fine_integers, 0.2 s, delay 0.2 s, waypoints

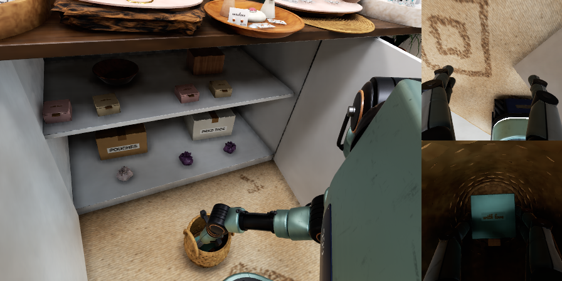R 306 -325 66, 13 -10 -99, -61 -79 0, 72, tips 0 -42 153, 12 47 152, -12 47 152. L 544 237 317, 0 0 -100, 0 -100 0, 126, tips 0 75 145, 12 -74 147, -12 -74 147. Camera 239 121 977, 18 -73 -66, -93 -34 12
30567,-32472,6556,29158,-9940,2424,7174,0,-4205,15338,1152,4685,15231,-1152,4673,15235,54368,23748,31670,-31395,-6,28,12610,0,7515,14544,1151,-7410,14652,-1152,-7410,14652

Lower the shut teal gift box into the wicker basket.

30381,-32365,5450,29026,-10028,2516,5558,0,-3747,15345,1151,4272,15242,-1152,4262,15246,54367,23755,31710,-31405,-5,16,12610,0,7516,14543,1151,-7410,14652,-1152,-7410,14652
